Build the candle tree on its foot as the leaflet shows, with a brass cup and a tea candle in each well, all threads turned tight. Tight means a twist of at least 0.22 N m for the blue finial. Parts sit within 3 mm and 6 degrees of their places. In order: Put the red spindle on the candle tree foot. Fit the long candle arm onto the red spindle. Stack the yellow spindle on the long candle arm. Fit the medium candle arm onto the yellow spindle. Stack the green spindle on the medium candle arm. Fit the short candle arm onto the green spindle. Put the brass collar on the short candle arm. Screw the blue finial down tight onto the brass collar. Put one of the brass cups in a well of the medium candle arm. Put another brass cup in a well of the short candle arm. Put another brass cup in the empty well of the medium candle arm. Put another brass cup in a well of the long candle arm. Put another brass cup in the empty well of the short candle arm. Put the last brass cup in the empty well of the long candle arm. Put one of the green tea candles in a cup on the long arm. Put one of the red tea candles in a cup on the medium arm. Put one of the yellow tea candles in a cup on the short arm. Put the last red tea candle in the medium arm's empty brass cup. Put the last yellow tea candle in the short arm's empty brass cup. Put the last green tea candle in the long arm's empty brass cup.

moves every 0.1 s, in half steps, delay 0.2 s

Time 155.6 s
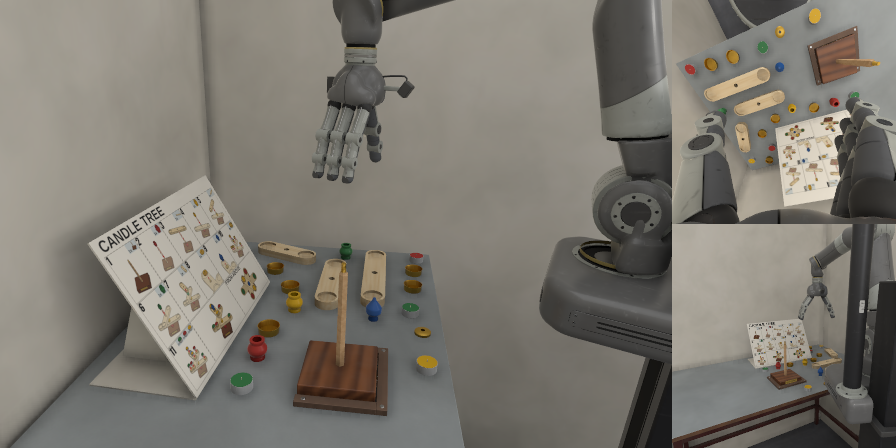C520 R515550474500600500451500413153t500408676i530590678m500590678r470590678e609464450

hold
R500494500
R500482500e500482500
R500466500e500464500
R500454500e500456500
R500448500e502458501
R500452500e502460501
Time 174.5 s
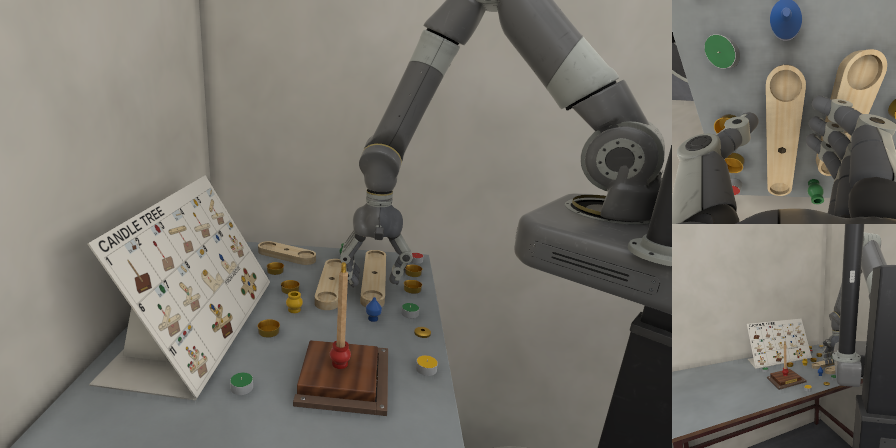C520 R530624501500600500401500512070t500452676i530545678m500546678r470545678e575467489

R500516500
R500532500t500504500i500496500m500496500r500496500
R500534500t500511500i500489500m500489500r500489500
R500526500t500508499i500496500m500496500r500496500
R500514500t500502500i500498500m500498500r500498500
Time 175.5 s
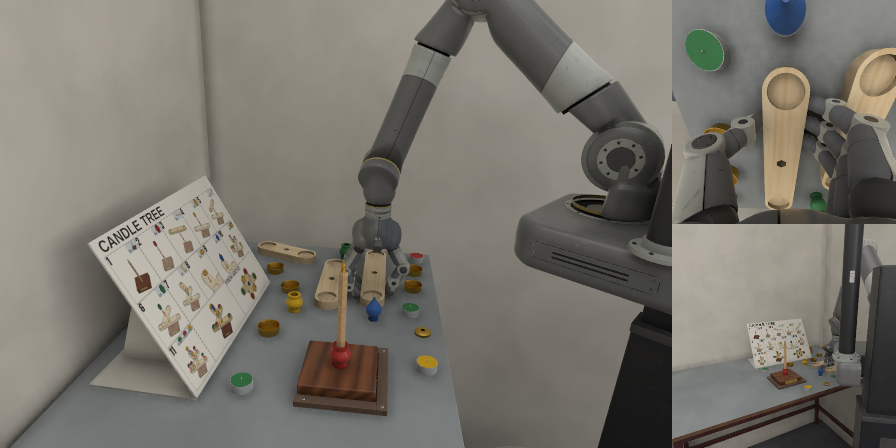C520 R530631501500600500401500512052t500462675i530537678m500537678r470537678e571472490

Rt500528491i500483497m500484497r500484497
Rt500527492i500484497
R500496500t500526492m500485497r500485497
R500480500t500525493i500485497
R501460498t500524493i500486497m500486497r500486497
R500436485t500523493
R497420470m500487497r500487497
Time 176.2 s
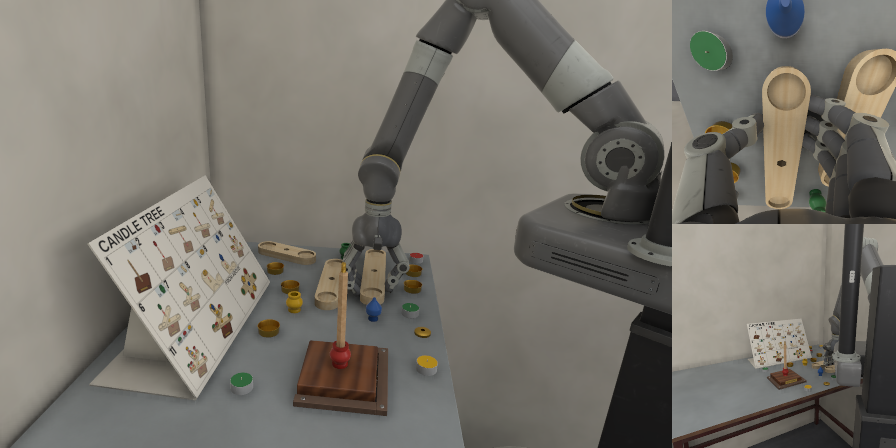C520 R530628501500600500401500512050t500463675i530536678m500536678r470536678e572471490

R492416451i500487497
R490422438t500522494
R489428427
R488432423
R488434423
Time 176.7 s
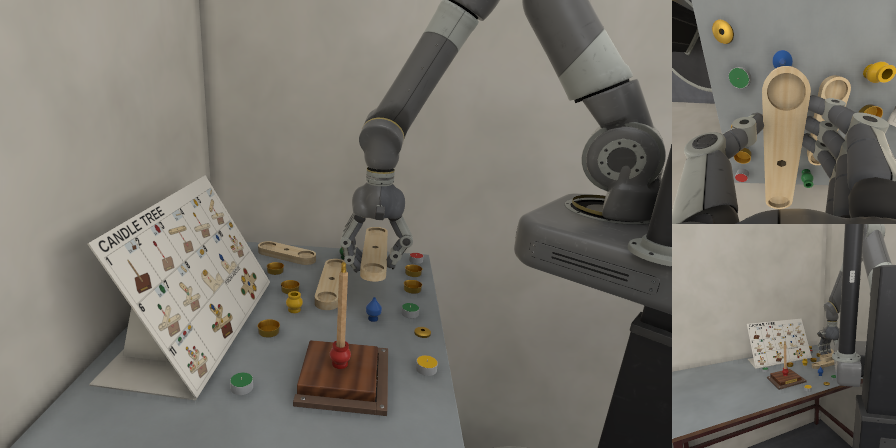C520 R529607489499600500401499512050t500463675i530536678m500536678r470536678e584458479

R488436423
R487438419501500498500
R486440418
R484440417
R485440420
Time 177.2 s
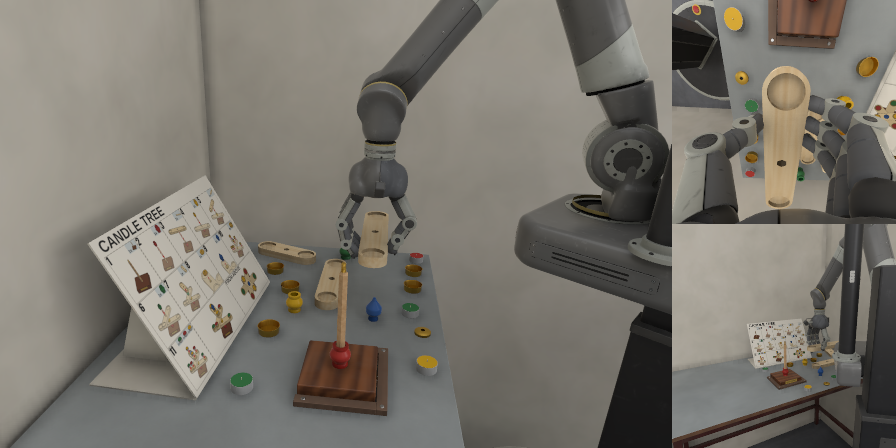C520 R525589467500600501401500512050t500463675i530536678m500536678r470536678e594450466

R483440419502500501500
R480444416
R477452411
R475460411
R471470410
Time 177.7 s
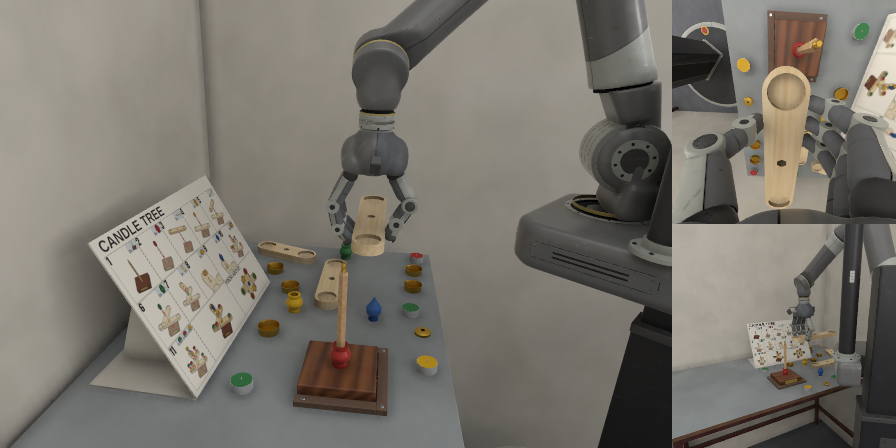C520 R520573444500600502401499512050t500463675i530536678m500536678r470536678e600447457

R468478406
R464488405501500498500
R466496406
R470508415
R475520432
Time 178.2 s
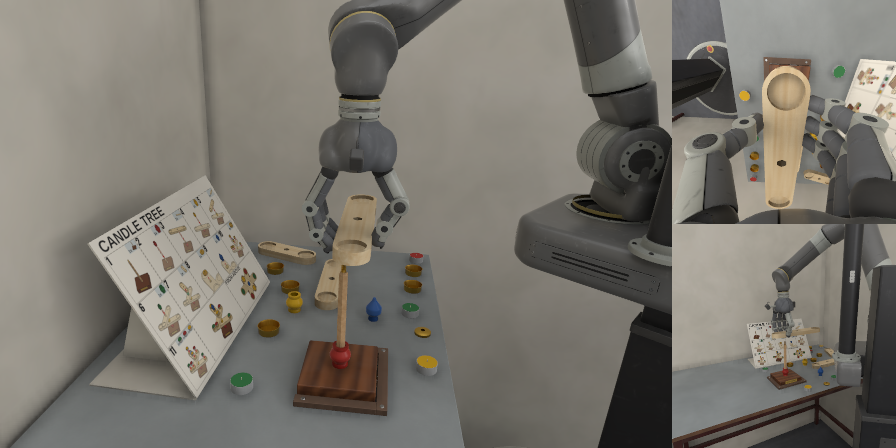C520 R511567418501600502401501512050t500463675i530536678m500536678r470536678e592450452

R485528460
R493528483
R499516497501500503500
R502504501
hold
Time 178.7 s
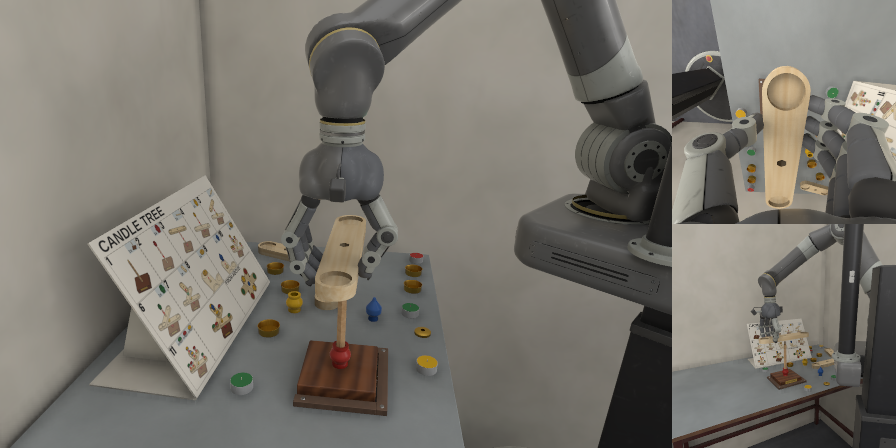C520 R507573405501600502401501512050t500463675i530536678m500536678r470536678e581456447

hold
hold
hold
hold
R500514500
R500530500499498502500
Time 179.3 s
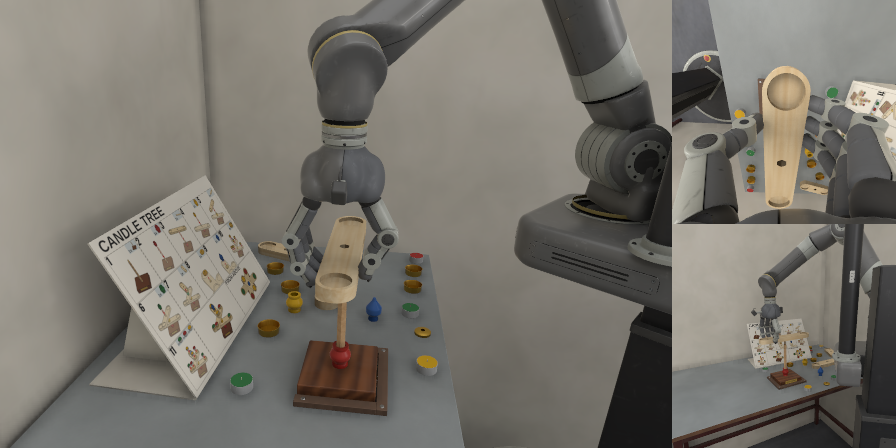C520 R507573405500600503401500512050t500463675i530536678m500536678r470536678e581456447

R500534500
R502532501
R502534501
R502540501
R502560501500498500500
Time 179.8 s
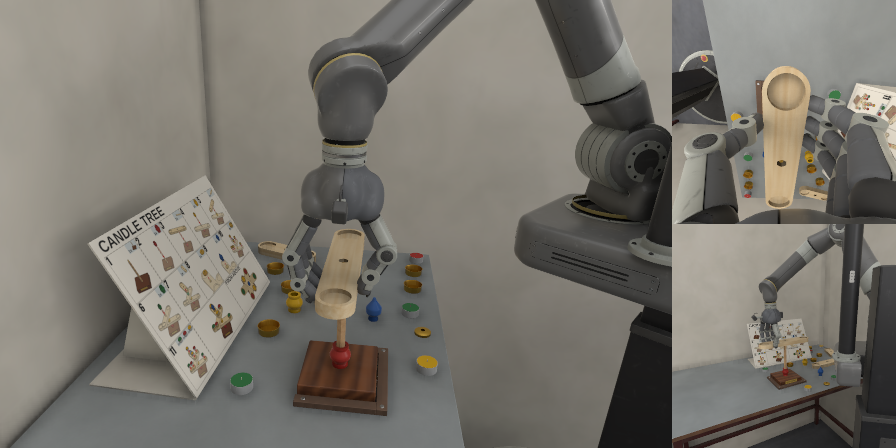C520 R507580405500600502401499511050t500463675i530536678m500536678r470536678e578457447

R504578501500496500500
R504588501502496501500
R503586499501496503500
R503576499499496502500
R502560501
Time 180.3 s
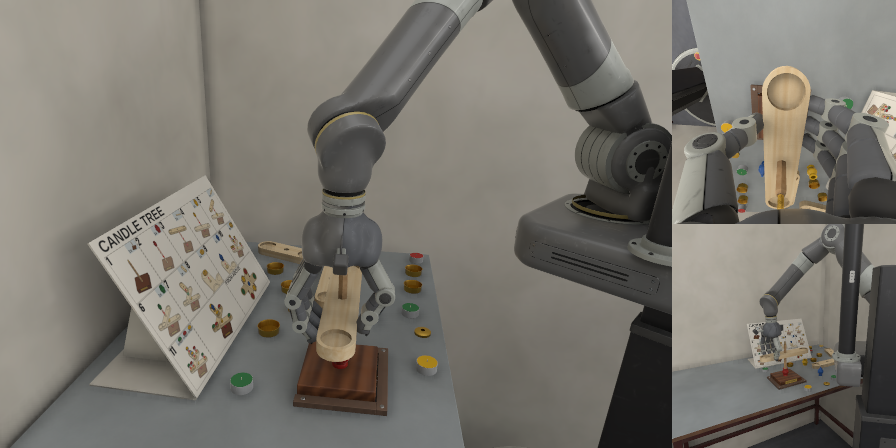C520 R507598405500600502400500509050t500463675i530536678m500536678r470536678e569464444

R502540501
R502524501
R502510501
hold
hold
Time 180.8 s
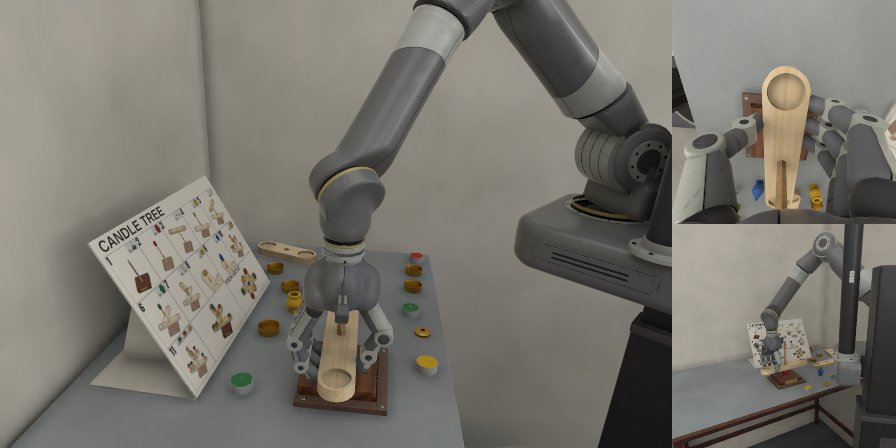C520 R508614405499600502400499507050t500463675i530536678m500536678r470536678e562471442

hold
R500500500t500516496i500490498m500490498r500490498
R500500500500498500500t500506499i500497500m500497500r500497500
Rt500499500i500501500m500501500r500501500e496502507
R500498500t500498500i500502500m500502500r500502500
R500490500500502500500t500497500i500503500m500503500r500503500
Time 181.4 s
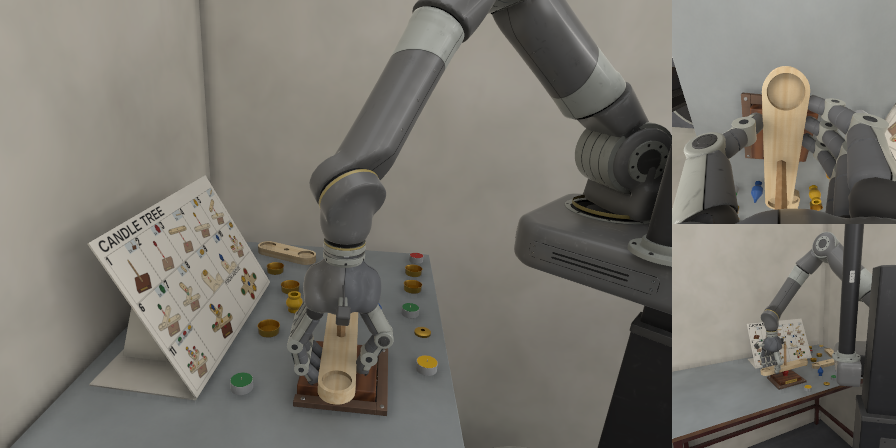C520 R508614405499600502400499506052t500462675i530537678m500537678r470536678e562471442

R502480501t500496500i500504500m500504500r500504500
R502468507t500494500i500505500m500505500r500505500
R501458517
R501446538t500497500
R504438556t500504500i500496500m500495500r500495500
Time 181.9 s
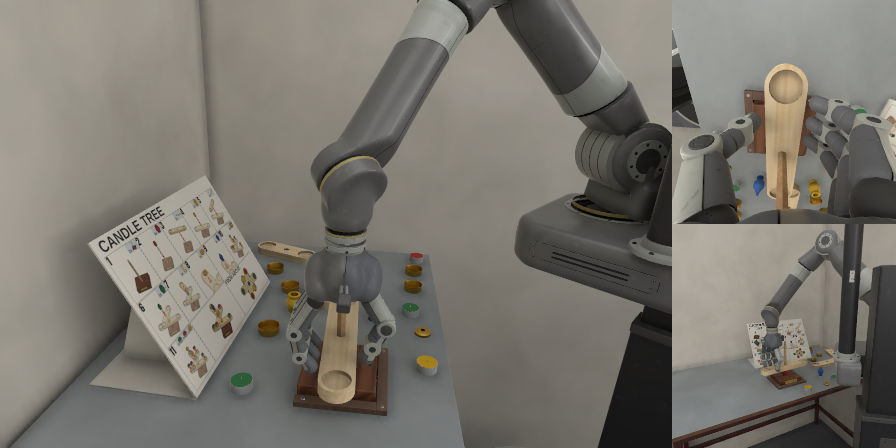C520 R508608406499600502400499507062t500456675i530542678m500542678r470542678e564469444

R504444575t500510500i500490500m500490500r500491500
R504458589500502500500t500504500i500498500m500498500r500498500
R501476599t500514498i500493499m500494499r500494499
R496488601t500504500i500496500m500496500r500496500
R484498600500502500500t500510498i500494499m500493499r500493499
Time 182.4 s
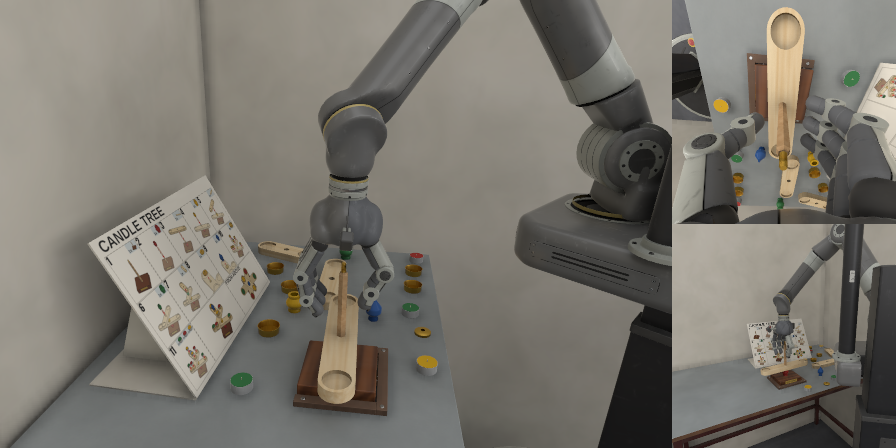C520 R509595425498600502400498508053t500461676i530538678m500537678r470537678e575459454

R472510596t500499501i500498500m500498500r500498500
R461520593500502500500t500507499i500497500m500497500r500497500
R452528588500502500500t500497502i500500501m500501501r500501501
R451532583500502500500t500497501
R452536581499502502500m500501500
